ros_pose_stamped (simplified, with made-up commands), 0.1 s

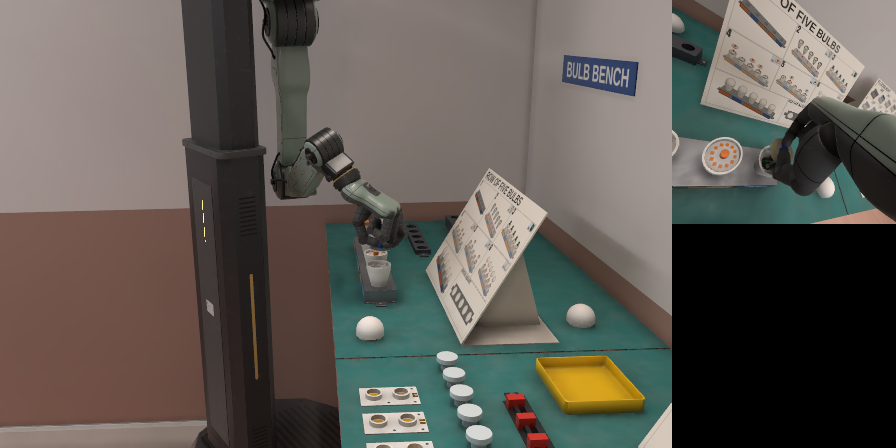R 104 -348 117, 1 0 -100, 59 -81 1, 0, tips 22 41 128, 24 68 131, 8 54 76, -14 51 67. Base. Camera -735 -1529 593, 50 82 -28, 85 -53 -2
pose: {position: {x: 0.1036, y: -0.3482, z: 0.1174}, orientation: {x: 0.950, y: 0.311, z: 0.004, w: 0.003}}
gripper: {position: 0.0004}
thumb: {thumb_x: 0.0221, thumb_y: 0.0413, thumb_z: 0.1282}
index: {index_x: 0.0245, index_y: 0.0679, index_z: 0.1306}
middle: {middle_x: 0.0082, middle_y: 0.0538, middle_z: 0.0759}
ring: {ring_x: -0.0142, ring_y: 0.0513, ring_z: 0.0669}
base: {forward: 0.0000, left: 0.0000, turn_left: 0.000}

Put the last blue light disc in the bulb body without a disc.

pose: {position: {x: 0.0979, y: -0.3502, z: 0.1013}, orientation: {x: 0.950, y: 0.311, z: 0.000, w: 0.001}}
gripper: {position: 0.0000}
thumb: {thumb_x: 0.0224, thumb_y: 0.0461, thumb_z: 0.1266}
index: {index_x: 0.0250, index_y: 0.0623, index_z: 0.1280}
ring: {ring_x: -0.0143, ring_y: 0.0513, ring_z: 0.0668}
base: {forward: 0.0001, left: 0.0000, turn_left: 0.000}
